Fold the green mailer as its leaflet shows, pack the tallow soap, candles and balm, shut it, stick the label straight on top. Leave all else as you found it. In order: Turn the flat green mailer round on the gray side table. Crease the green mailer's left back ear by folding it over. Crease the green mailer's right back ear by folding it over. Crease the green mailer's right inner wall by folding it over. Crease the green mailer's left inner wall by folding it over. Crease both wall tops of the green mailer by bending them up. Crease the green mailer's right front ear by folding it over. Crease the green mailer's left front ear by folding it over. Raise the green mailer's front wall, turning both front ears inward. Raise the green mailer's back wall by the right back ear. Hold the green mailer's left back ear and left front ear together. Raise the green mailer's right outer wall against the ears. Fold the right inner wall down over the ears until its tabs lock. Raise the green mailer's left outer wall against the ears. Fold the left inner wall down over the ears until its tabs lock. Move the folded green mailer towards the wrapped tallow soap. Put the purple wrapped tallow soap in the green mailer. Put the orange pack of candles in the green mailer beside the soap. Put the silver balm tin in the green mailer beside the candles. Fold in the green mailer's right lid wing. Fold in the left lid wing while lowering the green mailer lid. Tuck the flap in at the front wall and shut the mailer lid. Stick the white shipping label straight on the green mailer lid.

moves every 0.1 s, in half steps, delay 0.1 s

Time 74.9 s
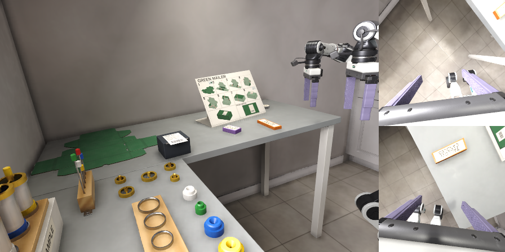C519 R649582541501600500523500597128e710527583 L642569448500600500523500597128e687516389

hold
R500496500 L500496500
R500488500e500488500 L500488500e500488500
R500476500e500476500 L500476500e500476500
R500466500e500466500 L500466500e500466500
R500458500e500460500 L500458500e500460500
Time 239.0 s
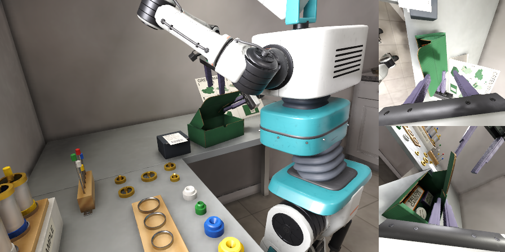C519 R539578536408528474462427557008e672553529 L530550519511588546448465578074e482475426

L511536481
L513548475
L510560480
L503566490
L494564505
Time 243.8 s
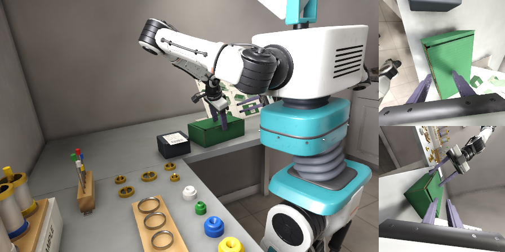C519 R559580538404520480474410535026e689552516 L532592514516588545456466583067e479492437

hold
L500496500
L502462497
L504432495e507456478
L504448495
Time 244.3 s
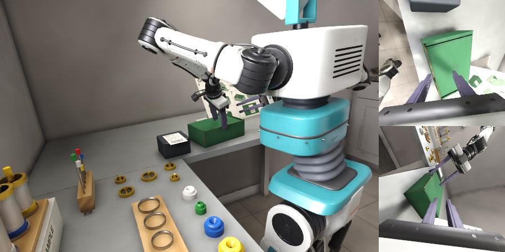C519 R559580538404520480474410535026e689552516 L532587514515588545456466583067e479491436

L502482497
hold
hold
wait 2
R502500501
hold
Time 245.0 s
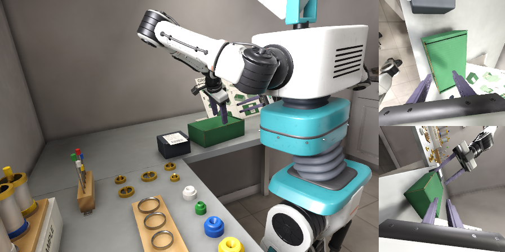C519 R559580538404520480474410535026e689552516 L532583513516588544456466583067e479487433

hold
hold
L497490500497514508500
L494482501495526514500
Re501486508 L496484502497520508500
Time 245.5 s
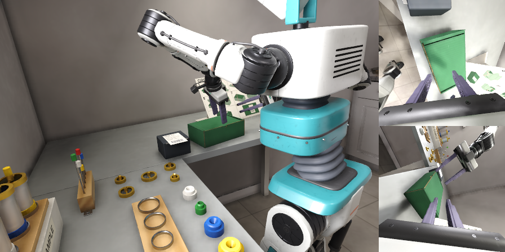C519 R559580538404520480474410535026e689552516 L532582513515589542463466586067e479486434

Re501470518 L500494500499506502500
R500500500e503464520
Re499468519
Re500468517
Re498472516
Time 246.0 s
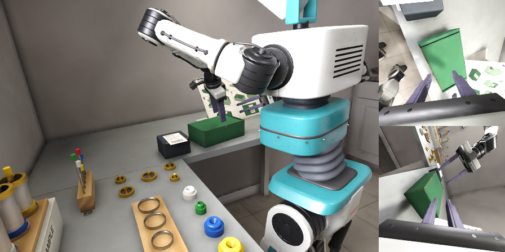C519 R559580538404520481474410535026e689543521 L532580513516590540469466589067e480486433

Re497474515
Re498474513
R500502500e496478512
Re496478512
hold
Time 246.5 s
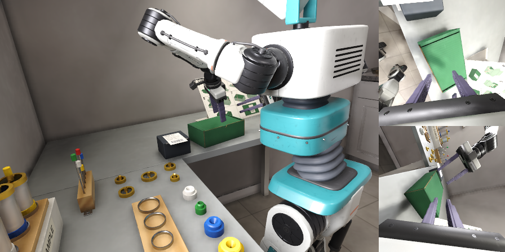C519 R559580538404520480474410535026e688538524 L532580513516590540469466589067e480486433

Re496482509
R501500498
Re496482509
R496496489 L496500502499504502500
R474476464504500495500e497482508 L489492504497518508500
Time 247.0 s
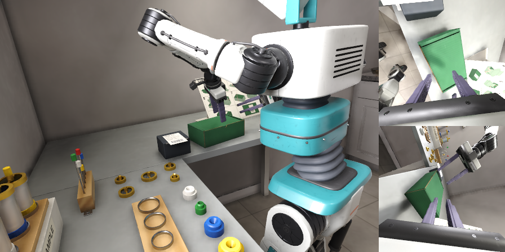C519 R559580538404520481475410535026e687533526 L532581513516590540469466589067e480486433

R453468436508502493500e492484511 L482488504495530514500
R441472422511504496500e482504514 L478488506495534514500
R437490417511504498500 L475492507493534512500
R434502417510504500500 L475494507493534512500
R433508419512504501500 L475494507495534514500
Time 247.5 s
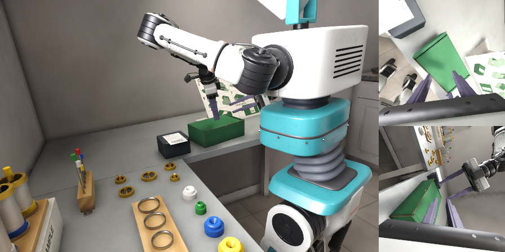C519 R545574518404524485472408528026e683534530 L526578515515594531499469595067e479488434

R433514419512504501500 L476494505495534514500
R434518421510504503500 L476496505493534512500
R433522426510504503500 L475496507494534511500
R432524430513506502500 L474496505494534511500
R431526432513506502500e402576485 L474494505494534511500
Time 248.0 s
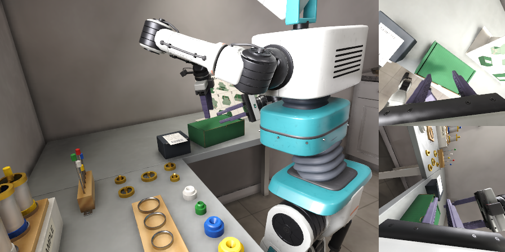C519 R526579497403524491475405519026e663553533 L519577516513597521533476591067e479492437

R431526432512506504500e401572472 L476494505493534512500
R430530433512506504500 L476494505492534511500
R429528435512506504500 L474494505493534510500
R426528438512506504500 L474496505493536510500
R423528443512506504500 L474496505493536510500
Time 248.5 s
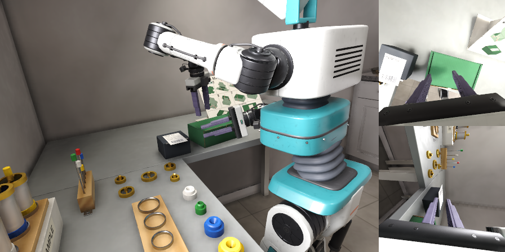C519 R507586478402520499480403509026e636573524 L512575518508599511563486577067e481494441

R418526452512506507500 L475494507493534510500
R424522464512506507500e431526442 L475494507493534510500e517498520
R457512481 L474494505493534510500
R488504496502500501500 L478496506493530510500
L489498504495516506500
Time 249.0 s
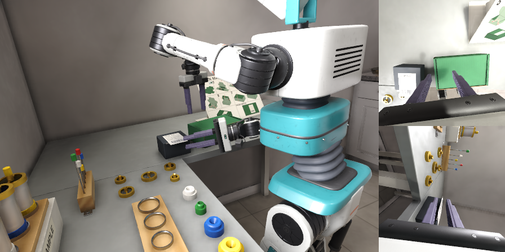C519 R490592468401516505485401501026e618583508 L505573519501600501586499551067e485495447

hold
L497500500
hold
R495500506
R476502519
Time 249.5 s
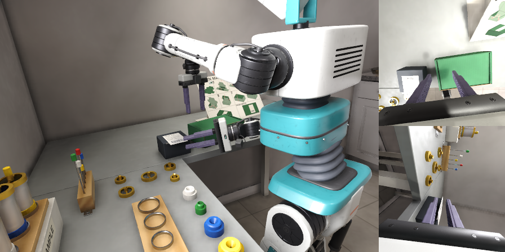C519 R490592468401516505484401501026e618583509 L504573520500600500587500549067e486495448

R461502529
R465502527
R478502516
R491502506
R498500503
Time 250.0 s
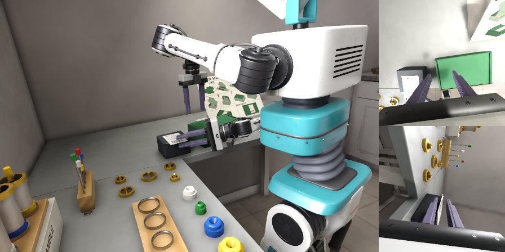C519 R482592474401516505484401501026e613580510 L504573520500600500587500549067e486495447

hold
R500500500500500500474
hold
hold
hold
hold
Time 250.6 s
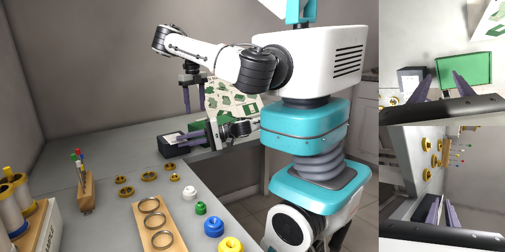C519 R482592474401515505485401501001e613580510 L504573520500600500587500549067e486495447

hold
hold
hold
R499484504
R498468509
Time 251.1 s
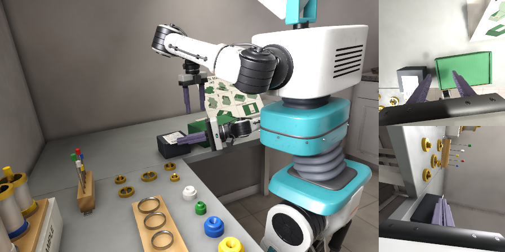C519 R482592474401516505484401501000e613580510 L504573520500600500587500549067e486495447

R495454514
R494450515
R494446515
R499448514501500498500e485464534
R528462516499498492500
